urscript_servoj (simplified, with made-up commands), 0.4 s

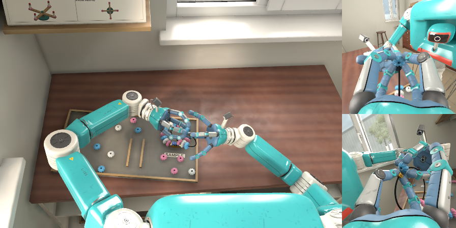R joints 40 19 -40 96 142 -44 66, 389 74 199, -18 92 35, 39 40 -83, 6, tips 0 -9 123, 75 0 122, 0 10 123, -75 0 122. L joints 72 56 -74 89 -1 75 -149, 400 97 212, -53 -85 1, -63 40 67, 22, tips 0 18 123, 18 0 122, 0 -17 123, -17 0 123. Torso joints 368. Base. Camera -138 196 1080, 57 -5 -82, -3 -100 4
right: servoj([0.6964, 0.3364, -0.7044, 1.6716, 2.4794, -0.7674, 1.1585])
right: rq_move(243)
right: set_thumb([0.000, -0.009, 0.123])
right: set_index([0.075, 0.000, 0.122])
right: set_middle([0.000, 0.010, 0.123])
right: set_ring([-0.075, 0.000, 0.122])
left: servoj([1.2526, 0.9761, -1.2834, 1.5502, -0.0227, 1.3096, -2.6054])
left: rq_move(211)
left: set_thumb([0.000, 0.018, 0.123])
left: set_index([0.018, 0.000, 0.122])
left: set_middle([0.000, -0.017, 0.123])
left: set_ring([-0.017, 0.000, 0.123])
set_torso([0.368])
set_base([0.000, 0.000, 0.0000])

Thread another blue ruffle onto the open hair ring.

right: rq_move(255)
right: set_thumb([0.000, -0.003, 0.119])
right: set_middle([0.000, 0.001, 0.118])
left: servoj([1.2496, 0.9747, -1.2857, 1.5369, -0.0370, 1.3198, -2.6105])
left: rq_move(240)
left: set_thumb([0.000, 0.013, 0.121])
left: set_index([0.013, 0.000, 0.120])
left: set_middle([0.000, -0.010, 0.120])
left: set_ring([-0.012, 0.000, 0.121])
set_base([0.000, 0.000, 0.0001])
